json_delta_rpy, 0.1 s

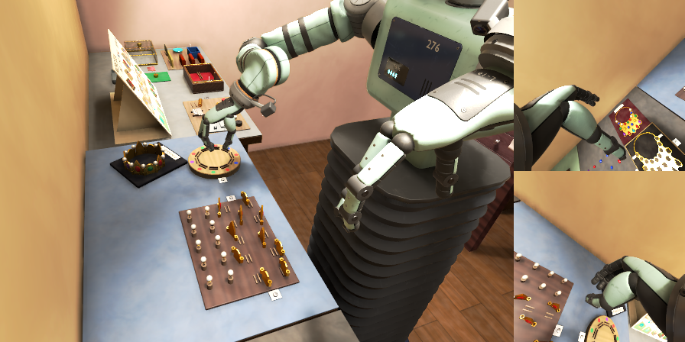R 445 -109 213, 0 0 -100, 96 -27 0, 17, tips 13 24 105, 20 54 105, 5 54 105. L 420 373 462, 0 0 -100, -100 0 0, 81, tips 13 10 103, 18 -89 104, 3 -90 105. Base. Camera 615 533 651, -31 -73 -61, -94 34 6

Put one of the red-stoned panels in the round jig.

{"right": {"position": {"x": 0.2, "y": -0.1, "z": -11.9}}}
